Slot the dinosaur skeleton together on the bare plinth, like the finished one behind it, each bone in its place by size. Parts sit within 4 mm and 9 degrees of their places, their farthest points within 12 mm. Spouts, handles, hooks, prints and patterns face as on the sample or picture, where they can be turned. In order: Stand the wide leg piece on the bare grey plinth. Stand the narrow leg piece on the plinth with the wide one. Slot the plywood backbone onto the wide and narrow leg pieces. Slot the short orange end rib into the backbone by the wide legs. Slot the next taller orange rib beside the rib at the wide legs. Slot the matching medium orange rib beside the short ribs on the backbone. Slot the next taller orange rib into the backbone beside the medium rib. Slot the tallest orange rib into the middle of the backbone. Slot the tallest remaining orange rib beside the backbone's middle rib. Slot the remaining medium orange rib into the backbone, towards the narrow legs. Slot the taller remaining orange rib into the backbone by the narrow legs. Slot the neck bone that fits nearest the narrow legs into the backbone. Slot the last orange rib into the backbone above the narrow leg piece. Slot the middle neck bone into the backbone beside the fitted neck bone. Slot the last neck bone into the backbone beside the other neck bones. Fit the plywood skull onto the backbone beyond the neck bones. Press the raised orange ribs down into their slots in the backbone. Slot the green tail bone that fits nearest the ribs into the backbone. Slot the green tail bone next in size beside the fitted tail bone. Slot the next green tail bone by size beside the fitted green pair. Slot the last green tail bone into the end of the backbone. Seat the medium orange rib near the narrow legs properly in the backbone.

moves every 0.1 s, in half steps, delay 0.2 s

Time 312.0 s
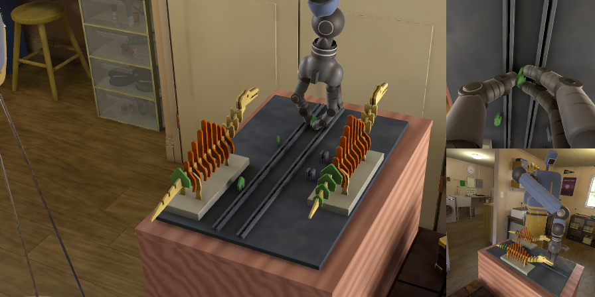C533 R547724633490599504587511453002t500487676i515513678m485511678e500580553

hold
R499494502
hold
hold
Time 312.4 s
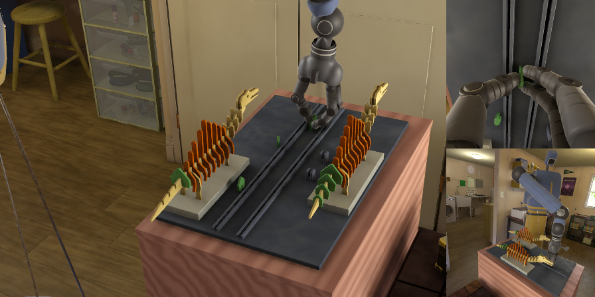C533 R547724633490599504587510453000t500488676i515512677m485511678e500580552

hold
R498496501496500495500
R498496501492500486500
R497498503490500480500
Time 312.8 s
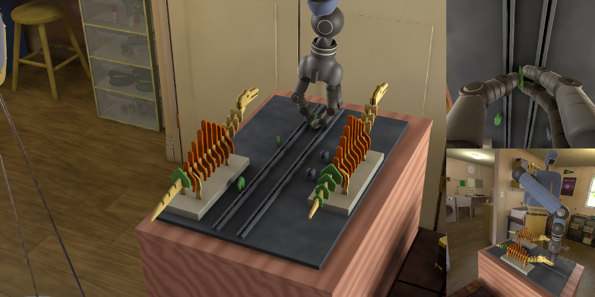C533 R548724633492600503588509453000t500488676i515512677m485511678e500579553

R497498503488500479500
R496498501489500484500
R498498501495500491500
R498500501
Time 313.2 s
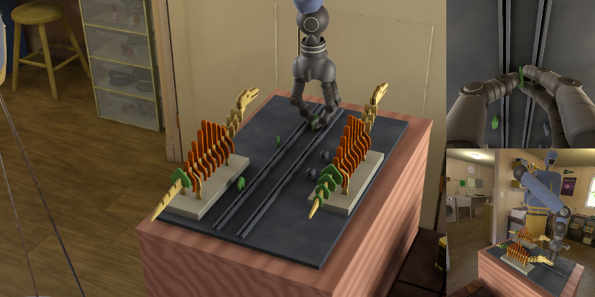C533 R548724633506600496588493453000t500488676i515512677m485511678e500576556

R498500501
R496500501
R496500501
hold
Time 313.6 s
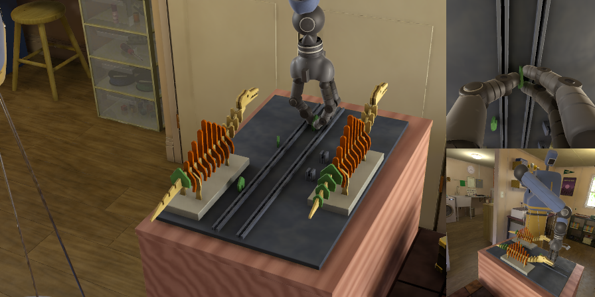C533 R548725633507600496588492453000t500488676i515512677m485511678e500576556

R498500501
hold
R498496501
hold
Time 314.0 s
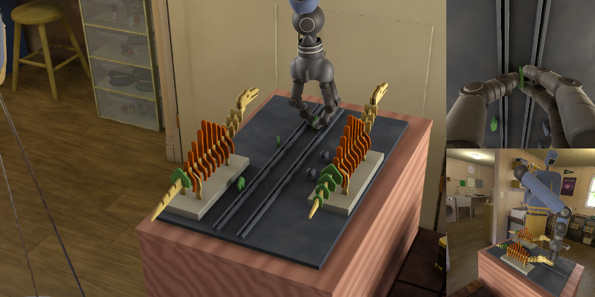C533 R548725633507600495588492453000t500488676i515512677m485511678e500576556

R496498501
hold
hold
hold
R500498500501500504500t500505498i500495498m500495498
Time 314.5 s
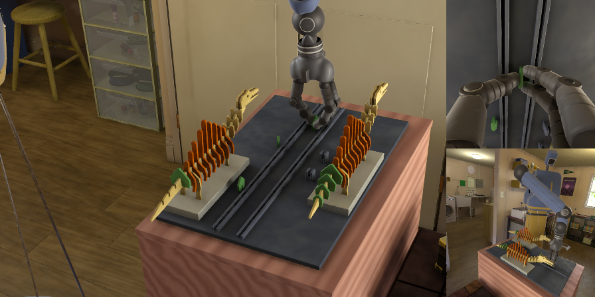C533 R548725633507600495588492453000t500488676i515512677m485511678e500576556

R500498500504500507500t500502499i500498499m500498499
R500498500504500505500t500499500i500501500m500501500
Rt500498500i500502500m500502500
Rt500497500i500503500m500503500
